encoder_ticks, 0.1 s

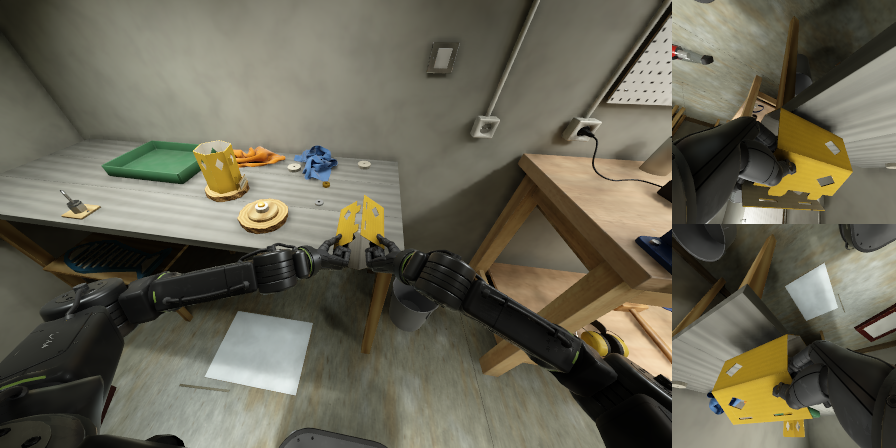R joints 44 38 -56 130 26 -64 -111, 513 -28 909, 93 35 5, -11 41 -91, 0, tips 13 37 103, 20 44 105, 5 43 104, -9 36 47, -18 35 43. L joints 49 50 -68 129 19 -46 -91, 518 62 888, 96 -28 9, 9 57 82, 0, tips 14 -35 104, 20 -42 106, 5 -42 104, -9 -36 47, -18 -35 43. Torso joints 612. Base. Head 9 42. Camera 135 13 1289, 73 12 -67, 16 -99 0
2548,2479,1406,3526,2347,1322,781,0,13,37,103,20,44,105,5,43,104,-9,36,47,-18,35,43,2602,2612,1279,3518,2264,1522,1008,0,14,-35,104,20,-42,106,5,-42,104,-9,-36,47,-18,-35,43,612,0,0,2048,2150,2527

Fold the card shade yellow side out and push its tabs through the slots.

2635,2476,1374,3482,2428,1273,683,0,20,79,67,12,16,86,3,22,88,-9,36,47,-18,35,43,2545,2569,1313,3487,2181,1539,1078,0,22,-78,66,10,-13,86,2,-20,87,-9,-37,47,-18,-34,44,612,0,0,2048,2149,2526
